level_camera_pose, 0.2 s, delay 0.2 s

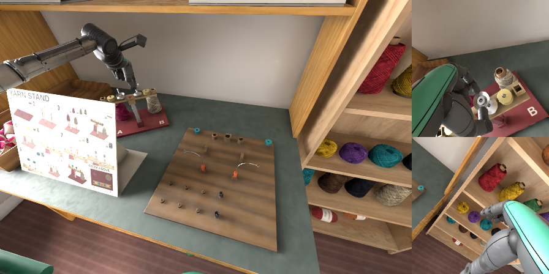R 428 73 139, -1 100 0, 21 0 98, 96, tips 15 -12 123, 21 106 124, 4 106 125, -13 107 122, -28 104 102. L -286 301 602, 8 100 5, 33 2 -94, 15, tips 17 -26 107, 17 -66 108, 6 -45 64, -10 -42 58, -22 -42 52. Base. Head 12 39. Camera 508, -1 70 72, 100 2 0
R607518285499600500521500598096t500500500i500500500m500500500r500500500l500500500 L429575401508600505533502406015t500500500i500500500m500500500r500500500l500500500 B500500500 E500500

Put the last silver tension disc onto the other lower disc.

L429578401508600505533502406000t500498499i501504497r500501501 E501500
